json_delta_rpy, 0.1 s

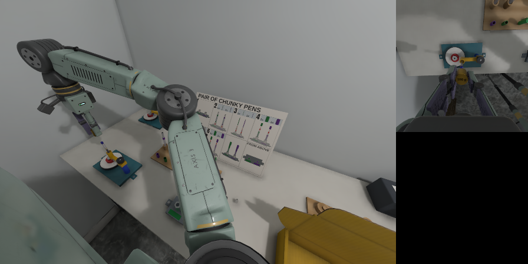R 382 567 1033, 0 1 -100, -6 -100 -1, 23. Base. Camera 231 41 1345, 67 37 -64, 48 -88 0

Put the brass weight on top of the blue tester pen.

{"arm": {"position": {"x": -0.7, "y": -0.6, "z": -9.8}, "grip": 0.12}}
